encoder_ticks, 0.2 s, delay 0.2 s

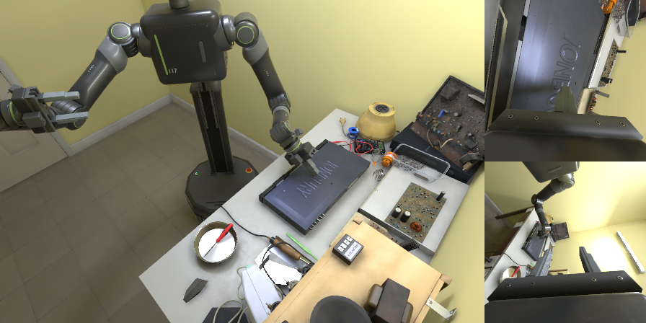R joints 56 36 69 127 -110 44, 554 -206 502, -34 93 -15, 7 19 98, 55. L joints -1 22 107 -18 -85 -28, 458 473 78, 35 62 -71, 37 60 71, 0. Torso joints 743. Camera 1126 254 846, -69 -6 -72, 0 100 -9
2689,2453,2835,3490,797,2550,55,2042,2303,3266,1846,1081,1728,0,743

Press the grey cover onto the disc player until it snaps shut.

2686,2454,2839,3492,798,2550,55,2041,2316,3440,1859,915,1683,37,744
